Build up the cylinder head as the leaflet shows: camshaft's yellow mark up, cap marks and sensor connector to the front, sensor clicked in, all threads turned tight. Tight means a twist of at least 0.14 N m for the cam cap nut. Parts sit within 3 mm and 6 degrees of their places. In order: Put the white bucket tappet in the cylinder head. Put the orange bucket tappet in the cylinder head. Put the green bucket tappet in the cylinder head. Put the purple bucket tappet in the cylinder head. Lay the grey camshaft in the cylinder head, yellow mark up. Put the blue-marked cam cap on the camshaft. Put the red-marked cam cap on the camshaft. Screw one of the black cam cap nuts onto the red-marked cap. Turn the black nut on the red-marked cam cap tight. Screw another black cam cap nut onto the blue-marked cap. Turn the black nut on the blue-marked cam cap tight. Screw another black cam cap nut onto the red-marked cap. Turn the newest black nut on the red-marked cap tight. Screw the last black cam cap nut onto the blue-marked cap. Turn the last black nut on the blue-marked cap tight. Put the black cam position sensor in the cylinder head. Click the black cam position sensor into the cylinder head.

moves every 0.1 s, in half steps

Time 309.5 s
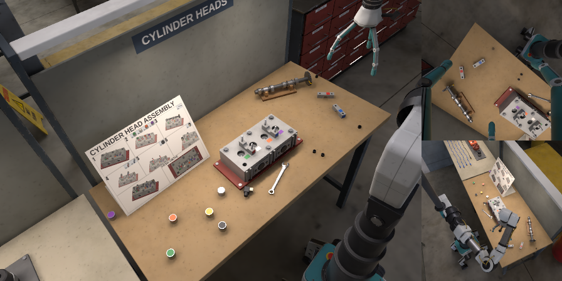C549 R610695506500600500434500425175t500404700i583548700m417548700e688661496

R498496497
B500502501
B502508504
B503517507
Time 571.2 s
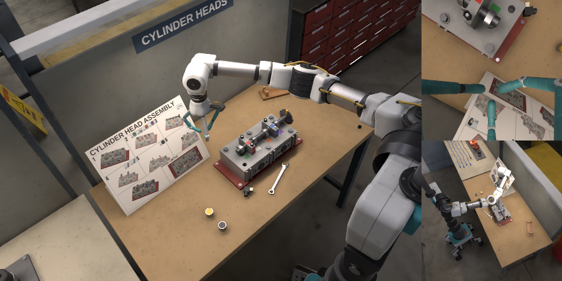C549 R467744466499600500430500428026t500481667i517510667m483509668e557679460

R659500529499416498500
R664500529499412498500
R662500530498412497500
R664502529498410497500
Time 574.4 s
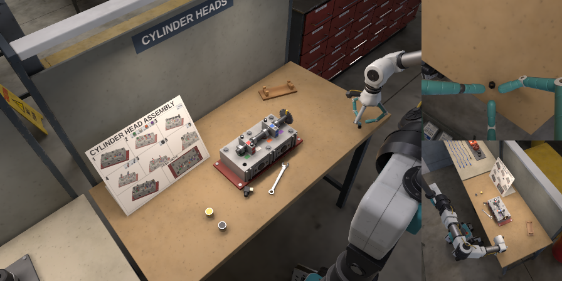C549 R630779500500600500567500575026t500481667i517510667m483509668e679651448

hold
R496496498
hold
R498496497
hold
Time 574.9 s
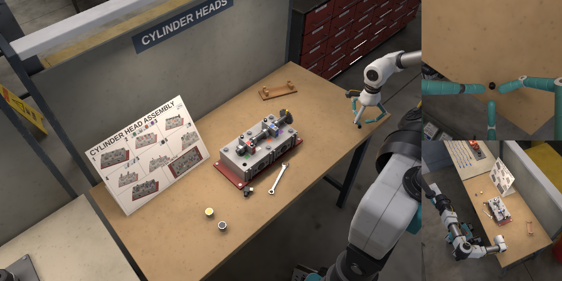C549 R630779500500600500567500575026t500481667i517510667m483509668e679652448

R498498497500498500500
R499498498500492500500
R501498497500482500500
R502498499501468502500
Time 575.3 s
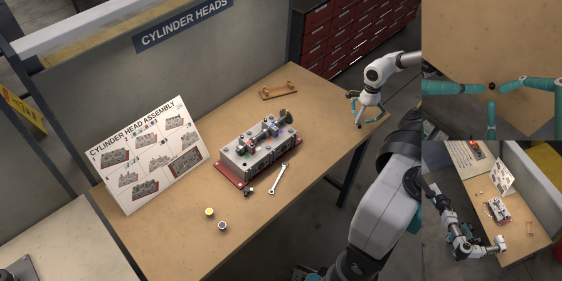C549 R630779500500600500561500579026t500481667i517510667m483509668e679652448

R502500499501456502500
R503508501502458499500
R502518499502468499500
R499530498500482500500
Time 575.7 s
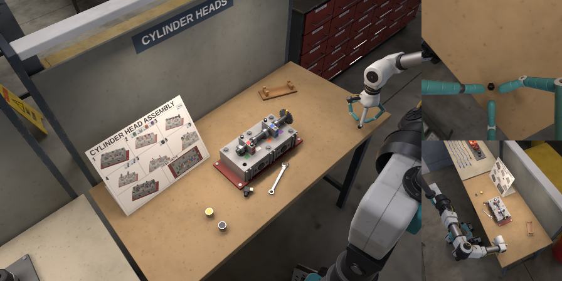C549 R630781500500600500542500591026t500481667i517510667m483509668e679652448

R499534498500492500500
R499532498
R499526498
R501516497
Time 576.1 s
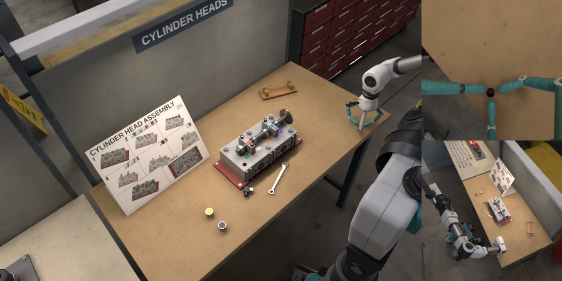C549 R630787500500600500540500592026t500481667i517510667m483509668e677655451

hold
hold
hold
Rt500503500i498499500m503499500
Rt500505500i496497500m505498500
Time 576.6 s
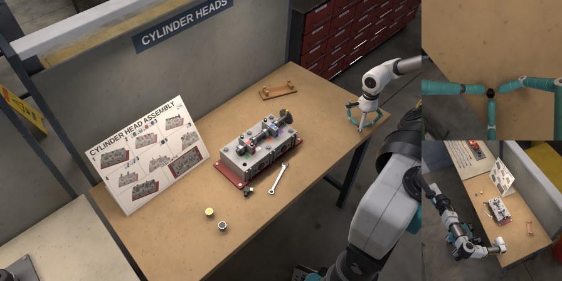C549 R630788500500600500540500592023t500483667i516509667m485509668e677655451

Rt500505500
Rt500505500i496498500m504497500
Rt500505500i496498500m504497500
Rt500505500i496498500m504497500
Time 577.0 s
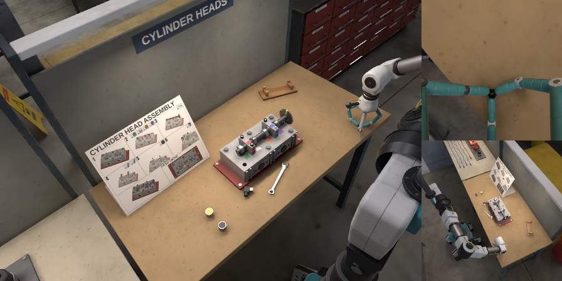C549 R630788500500600500540500592010t500489668i511506668m490506668e677655451

Rt500501500i499500500m501500500
Rt500503498i496498497m505498497
Rt500506495i492495494m509495494
Rt500509494i489493493m511493492
R498496497
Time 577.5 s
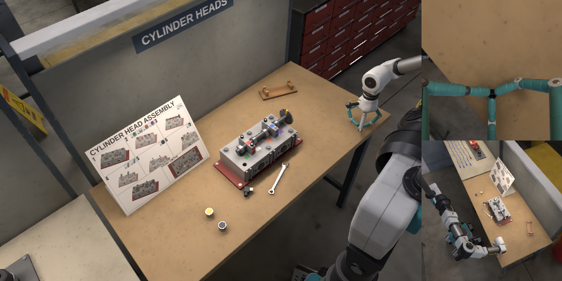C549 R630788500500600500540500592008t500491666i510506667m491505667e677655451

R498486497t500507496i489494494m510494494
R493472495500498500500
R471456489500486500500
R442446482500472500500
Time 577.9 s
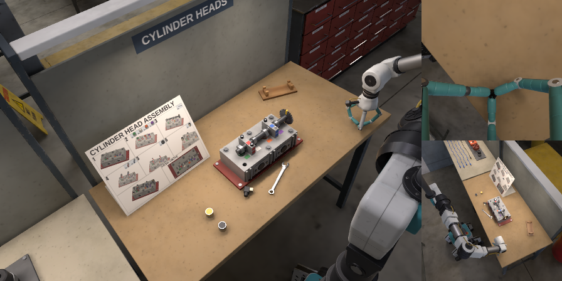C549 R629784500500600500538500592008t500491666i510506666m491505667e677654450

R405438474500456500500
R377436466500444500500
R362434463500436500500
R358434461500432500500
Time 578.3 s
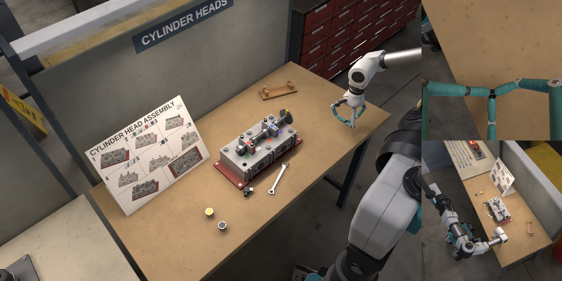C549 R610774495500600500508500600008t500491666i510506666m491505667e675656452

R355434460499432498500
R355434460499432498500
R355434460500432500500e428548552
R355436460500432500500e415548553
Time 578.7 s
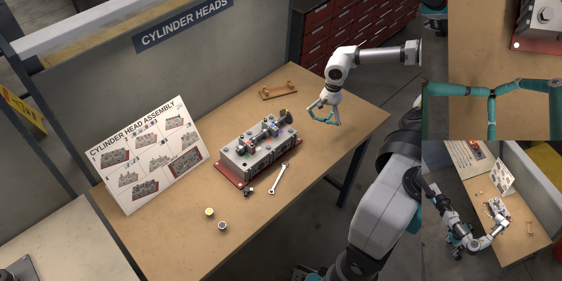C549 R585763489500600500467500594008t500491666i510506666m491505667e665665460

R353440459500432500500e404544554
R350448459500432500500
R350456459500432500500
R353462459500434500500
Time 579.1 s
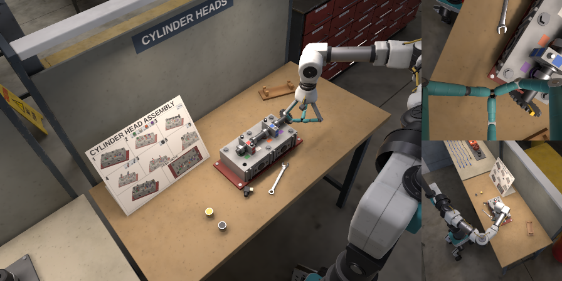C549 R558754482500600500432500573008t500491666i510506666m491505667e646673470

R365470461502442499500
R384478467502450499500
R416486474503464501500
R446490482501476502500
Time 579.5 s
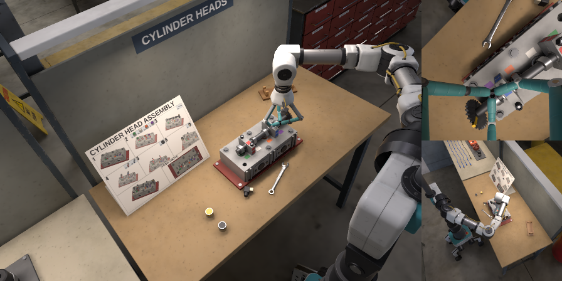C549 R537750477501600500412500548008t500491666i510506666m491505667e626678475

R473492490501488502500
hold
R498498497500498500500
Rt500506497i489495494m511494493
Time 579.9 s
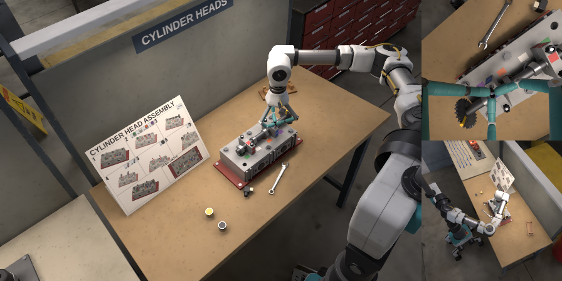C549 R534749476500600500410500543008t500491666i510506666m491505667e623678476

hold
hold
R501502497500492500500
R502508496500484500500
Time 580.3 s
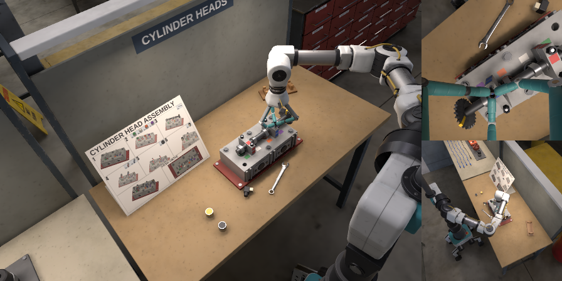C549 R534750476500600500409500540008t500491666i510506666m491505667e623679476

R503514498500480500500
R503516498500480500500
R503516498500486500500
R501514497
